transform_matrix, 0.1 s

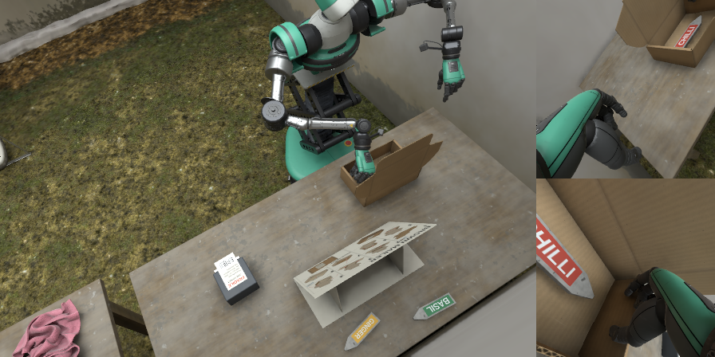R 598 -221 845, 0 -48 -88, 100 -1 0, 35, tips 16 12 125, 15 82 125, 6 43 74, -10 41 66, -21 39 59. L 485 254 952, 1 2 -100, -90 43 0, 36, tips 15 -12 124, 15 -82 126, 7 -44 74, -10 -41 66, -21 -39 60. Base. Camera 1143 -727 2049, -52 15 -84, 46 88 -13
right matrix: 0.004 1.000 -0.004 0.598 0.877 -0.005 -0.480 -0.221 -0.480 -0.002 -0.877 0.845; gripper: 0.035; thumb: 0.016 0.012 0.125; index: 0.015 0.082 0.125; middle: 0.006 0.043 0.074; ring: -0.010 0.041 0.066; little: -0.021 0.039 0.059
left matrix: -0.426 -0.905 0.010 0.485 -0.904 0.426 0.017 0.254 -0.020 -0.002 -1.000 0.952; gripper: 0.036; thumb: 0.015 -0.012 0.124; index: 0.015 -0.082 0.126; middle: 0.007 -0.044 0.074; ring: -0.010 -0.041 0.066; little: -0.021 -0.039 0.060
base: 0.000 0.000 0.000

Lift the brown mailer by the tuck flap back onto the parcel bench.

right matrix: 0.004 1.000 -0.007 0.597 0.877 -0.007 -0.481 -0.280 -0.481 -0.004 -0.877 0.844; gripper: 0.036; thumb: 0.015 0.012 0.125; index: 0.015 0.082 0.126; ring: -0.010 0.041 0.065
left matrix: -0.426 -0.905 0.010 0.485 -0.904 0.426 0.019 0.254 -0.021 -0.001 -1.000 0.952
